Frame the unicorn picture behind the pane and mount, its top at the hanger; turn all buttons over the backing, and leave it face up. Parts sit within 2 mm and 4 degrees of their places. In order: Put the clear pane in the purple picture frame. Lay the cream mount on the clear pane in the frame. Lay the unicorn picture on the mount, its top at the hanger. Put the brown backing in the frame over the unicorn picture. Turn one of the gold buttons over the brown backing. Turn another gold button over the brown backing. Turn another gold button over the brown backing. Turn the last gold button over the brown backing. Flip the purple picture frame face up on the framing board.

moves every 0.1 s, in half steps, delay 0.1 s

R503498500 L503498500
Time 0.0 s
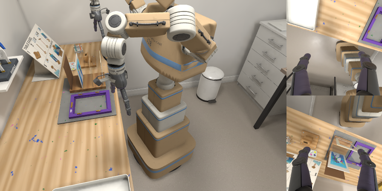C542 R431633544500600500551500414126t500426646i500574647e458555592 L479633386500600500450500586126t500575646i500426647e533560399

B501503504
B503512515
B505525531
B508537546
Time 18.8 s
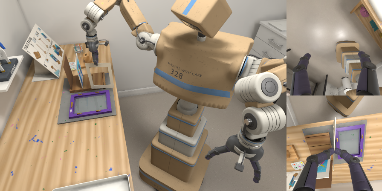C542 R433655487500600500514500401000t500494645i500506646e471570527 L572644321500600500414500552126t500575646i500426647e614571357

R506502414500382500500
R506502416497386500500
R505500429497402500500
R504500445497426500500
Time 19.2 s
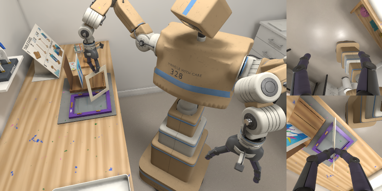C542 R433656470500600501582500442000t500494645i500506646e463568516 L572644321500600500414500552126t500575646i500426647e614571357

R504498468498454501500
R503498488498480501500
hold
hold
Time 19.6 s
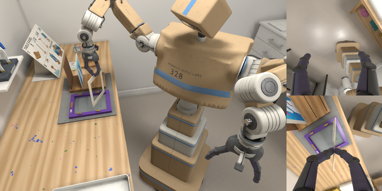C542 R434656463500600500595500468000t500494645i500506646e461567510 L572644321500600500414500552126t500575646i500426647e614571357

hold
R508504497500494500500
R514512492500488500500
R516520495500484500500
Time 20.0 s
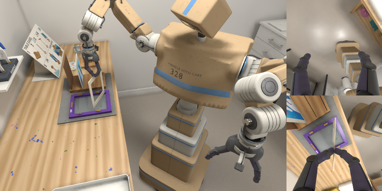C542 R434657463500600500596500471000t500494645i500506646e460567510 L572644321500600500414500552126t500575646i500426647e614571357

R515524504499480498500
R519516509500470497500
R527510513502460496500
R532510516501454494500
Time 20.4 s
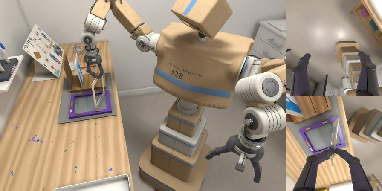C542 R438660462501600500599499488000t500495644i500506646e459568510 L572644321500600500414500552126t500575646i500426647e614571357

R533510518501454494500
R530508518499460496500
R525508517502470496500t500516491i500472484
R503510510503484490500t500506498i500490496
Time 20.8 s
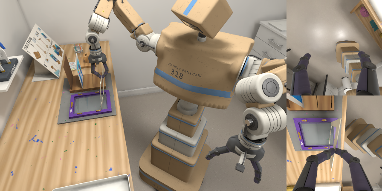C542 R444660464504600500598497518000t500495644i500506646e461568512 L572644321500600500414500552126t500575646i500426647e614571357

R482512503504494485500t500499500i500501500
R464514499506498478500t500496500i500503500
R454512494507500475500t500499500i500499500
R445506489504500482500t500498500i500501499
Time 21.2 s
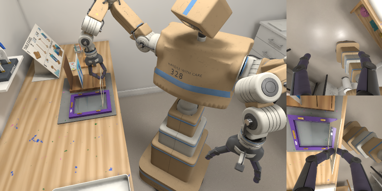C542 R440662464515599504596484523001t500492644i500509646e458569508 L572644321500600500414500552126t500575646i500426647e614571357

R439504485501500492500t500494501i500506500
R438512483498500501500t500486501i500512500
R437524485498500507500t500491501i500507500
R435536486495500506500t500491501i500509500
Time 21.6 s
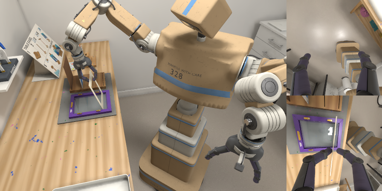C542 R427665461521598505595478522016t500483645i500516646e452571495 L572644321500600500414500552126t500575646i500426647e614571357

R435544486492502503500t500495500i500506500
R438552486490502500500t500494500i500507500
R442556488490502500500t500494500i500506500
R451560491490502500500t500495500i500505500
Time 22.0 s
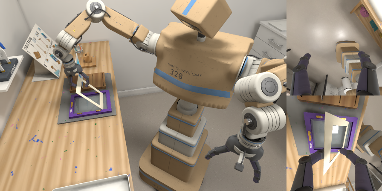C542 R413675458521598500595480523031t500476646i500523646e445579488 L572644321500600500414500552126t500575646i500426647e614571357

R458564491490502500500t500494500i500506500
R468564494490500500500i500505500
R475564496490500500500t500494500i500506500
R486558498490502500500
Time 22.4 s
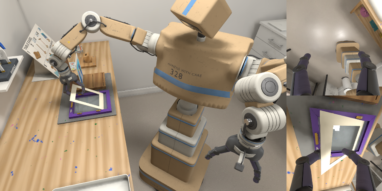C542 R404689456523597494595480524043t500470646i500529646e439591483 L572644321500600500414500552126t500575646i500426647e614571357

R494550499491502502500t500495500i500506500
R501542502494502502500
R503530500
R499514498497500502500
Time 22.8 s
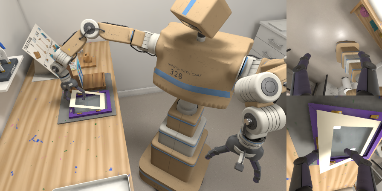C542 R403700456523597489595480524054t500465646i500535646e436600483 L572644321500600500414500552126t500575646i500426647e614571357

R490500497498500504500
R488490497498500504500
R490484497498502504500
R497486500
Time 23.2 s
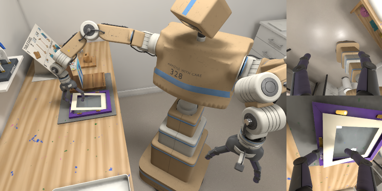C542 R400701455521597488595483524055t500464646i500536646e436602483 L572644321500600500414500552126t500575646i500426647e614571357

hold
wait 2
R506498501
R507500500
R509502498
